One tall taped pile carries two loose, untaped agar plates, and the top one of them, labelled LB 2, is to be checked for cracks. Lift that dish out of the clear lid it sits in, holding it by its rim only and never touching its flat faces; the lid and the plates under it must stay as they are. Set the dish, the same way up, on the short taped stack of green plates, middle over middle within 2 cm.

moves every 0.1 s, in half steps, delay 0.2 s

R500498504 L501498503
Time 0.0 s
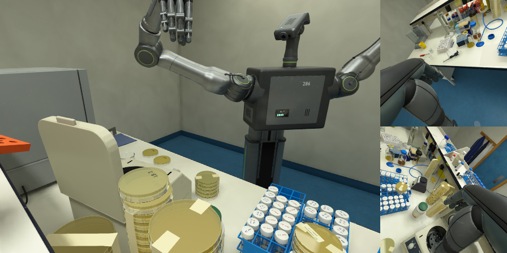C519 R497484414500600500508500400114t518487647i525624648m505625649r485625645l467623622e457490487 L730517417500600500492500600114t518513647i525376648m505376649r485375645l467377622e763459522

hold
Ri501500500r500488501l500497501
Ri502500500m502500500r500451492l502474508
Ri503500500r502430465l507437495
Rm502500500r503439437l509428462 L503500504
Rr503471444l505454445
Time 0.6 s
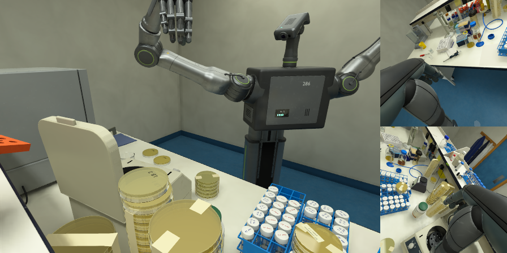C519 R497484414500600500508500400114t518487647i526624649m505625649r485607645l467616625e457490487 L730516417500600500492500600114t518513647i525376648m505376649r485375645l467377622e763458522

Rm501500500l502486455
Rl500500480
R501500503i500499500r500500497l501500494
R496506489t500503501i500494501m500496500l501500497e496518471
R492518467t500505501i500493501m500495500e493534443
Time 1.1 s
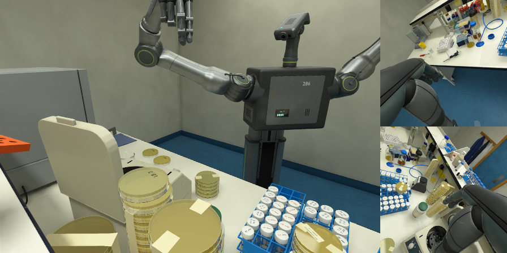C519 R497484414500600500508500400114t518487647i528624648m507625649r488548580l474546574e457490487 L730517417500600500492500600114t518513647i525376648m505376649r485375645l467377622e763459522

R486532437498498499500i500494500m500495500e491552415
R479546411500496500500t500505500i500496500m500495500e495566397
R475554394t500505500m500495500e500576388
R470558385499496502500t500505501i500498500m500498500e506580385
R471562383497496501500t500515502i500492501m500493500r500501497l500501498e510580389
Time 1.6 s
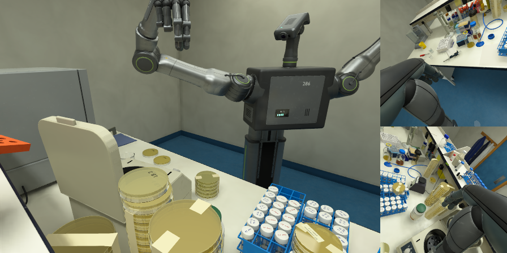C519 R495489404500600500509500400105t518494648i528615649m507618649r488547578l475546571e456496477 L730517417500600500492500600114t518513647i525376648m505376649r485375645l467377622e763459522

R471564383497496501500t500503500i500499500m500499500r500501500l500501500e518580393
R474566382497494501500t500498499i500502500r500500501l500500501
R474568382
R474572382497496501500
R474574382497496501500
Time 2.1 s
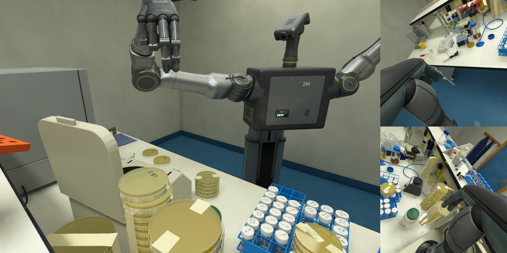C519 R489501383501600500512500401094t518501649i528612650m507614649r488548578l474547571e458511455 L730517417500600500492500600114t518513647i525376648m505376649r485375645l467377622e763459522

R475574385497496501500t500499500
R475574385496496503500
R475576385496496503500
R475576385
R476574390
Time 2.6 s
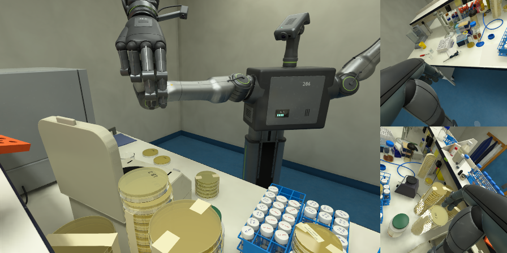C519 R483517357501600499515499401100t518497648i528614650m507615649r488548579l474546571e465525438 L730517417500600500492500600114t518513647i525376648m505376649r485375645l467377622e763459522

R478568400
R482558415
R485546432
R489530454
R494516477499500502500
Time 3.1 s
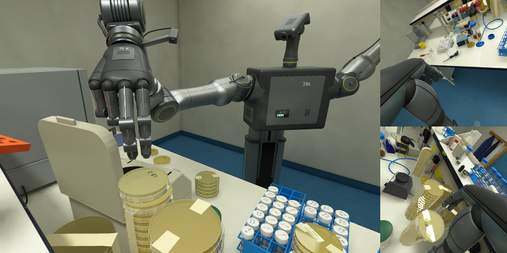C519 R478531336501600499516499401100t518497648i528614650m507615649r488548579l474546571e475533424 L730517417500600500492500600114t518513647i525376648m505376649r485375645l467377622e764459523

hold
hold
hold
hold
hold
hold
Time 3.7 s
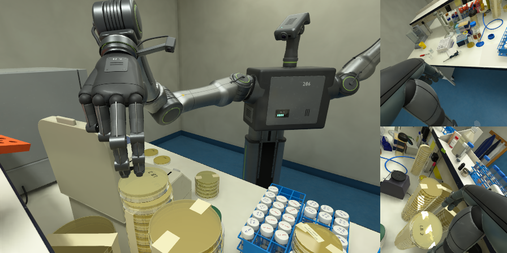C519 R477534331500600499516499401100t518497648i528614650m507615649r488548579l474546571e478534420 L730517417500600500492500600114t518513647i525376648m505376649r485375645l467377622e764459523

R503494504
hold
R502494505
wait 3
R505514503
R512530504
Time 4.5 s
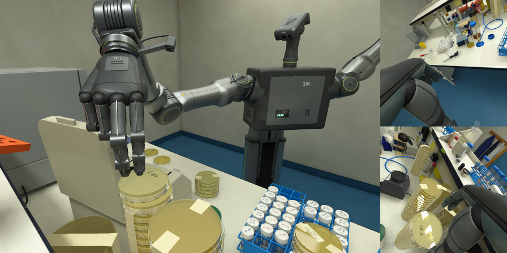C519 R477534332500600499516499401100t518497648i528614650m507615649r488548579l474546571e478534420 L730517417500600500492500600114t518513647i525376648m505376649r485375645l467377622e764459523

R513546504
R513554504
R509554504
R506548505
R503536504
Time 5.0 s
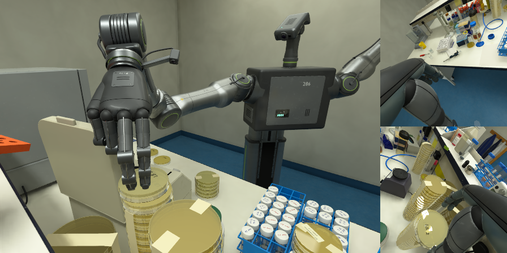C519 R479540332500600499516499401100t518497648i528614650m507615649r488548579l474546571e477539422 L730517417500600500492500600114t518513647i525376648m505376649r485375645l467377622e764459523

R503522504
R501512503
hold
hold
hold
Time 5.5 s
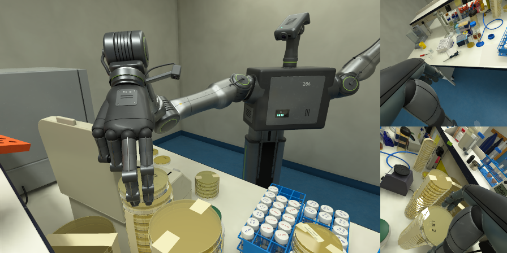C519 R479547332500600499516499401100t518497648i528614650m507615649r488548579l474546571e475544425 L730517417500600500492500600114t518513647i525376648m505376649r485375645l467377622e764459523

Rt500502500m500498500
Rt500505500i500496500m500495500
Rt500508500i500493500m500491500
Rt500510500i500490500m500490500
Rt500506500i500495500m500499500
Ri501500500m500499500r500500499l501500499
Rt500506500i500501500m500498500r500500496l501500497
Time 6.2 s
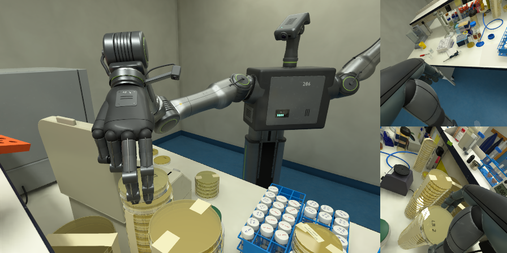C519 R479547332500600499516499401088t518503648i528609650m507608649r488548579l474546571e475544425 L730517417500600500492500600114t518513647i525376648m505376649r485375645l467377622e764459523

R501496503i500499500
R501494503t500506500i499496500m500495500r500500496l501500497
R503488504t500506500i500495500r500500497l501501497
R503484504r500500497
R503476504t500507500i500496500m500495499r500500497l500500497
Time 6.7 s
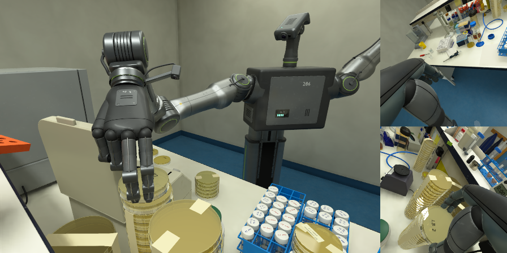C519 R479547332500600499516499401082t518507648i528607649m507606649r488547575l475547568e475544425 L730517417500600500492500600114t518513647i525376648m505376649r485375645l467377622e764459523

R501470503r500501497l500500497
R501466503r500501497
R501464503
R503472504m500497500r500501498l500501499
hold
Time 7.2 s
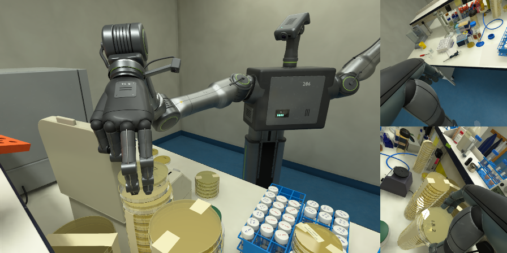C519 R479543332500600499516499401081t518507648i528606649m507605649r488548570l475547564e476541423 L730517417500600500492500600114t518513647i525376648m505376649r485375645l467377622e764459523

hold
Rt501507500r499502499l500501499
R501496503
hold
R505496512500496500500
R514496525500488500500
R524496546500478500500
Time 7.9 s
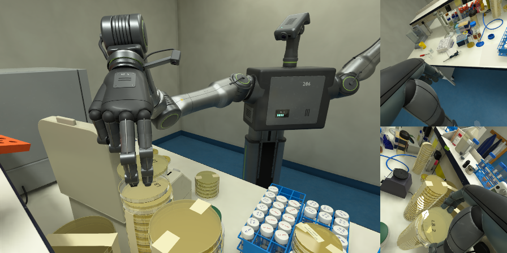C519 R479540332500600499516499401081t518507648i528606649m507605649r488550568l474549562e477539422 L730517417500600500492500600114t518513647i525376648m505376649r485375645l467377622e764459523

R536494567500468500500
R544496582500458500500
R551496595500452500500
R556502599500448500500
R561508602501448498500
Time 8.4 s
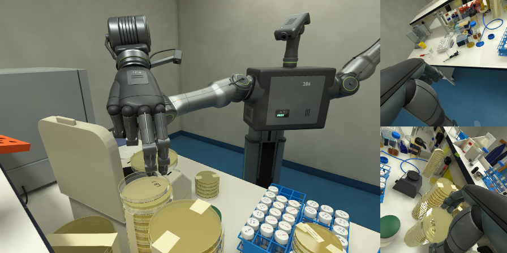C519 R484540340500600498531499405081t518507648i528606649m507605649r488550568l474549562e472540429 L730517417500600500492500600114t518513647i525376648m505376649r485375645l467377622e764459523

R562518600501446498500
R563526598501446498500
R562534596501446498500
R564542592502446496500
R563548589504446497500
